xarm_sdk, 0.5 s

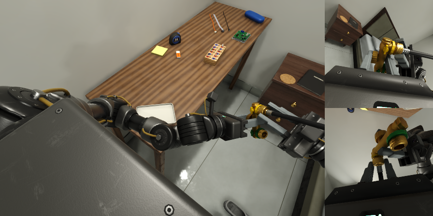R 497 -15 257, 13 99 4, -91 13 -40, 30. L 500 0 202, 80 -59 -13, -38 -66 64, 36. Camera 108 45 644, 46 37 -81, 62 -78 0
right.set_servo_cartesian([496.5, -14.7, 256.7, -85.0, 66.4, -2.8])
right.set_gripper_position(235)
left.set_servo_cartesian([500.0, -0.3, 202.2, 101.6, -49.0, 44.9])
left.set_gripper_position(276)

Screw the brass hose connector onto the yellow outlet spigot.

right.set_servo_cartesian([496.6, -13.9, 258.0, 67.3, 76.1, 117.2])
right.set_gripper_position(0)
left.set_servo_cartesian([500.1, -0.5, 202.8, 101.3, -49.0, 45.2])
left.set_gripper_position(0)
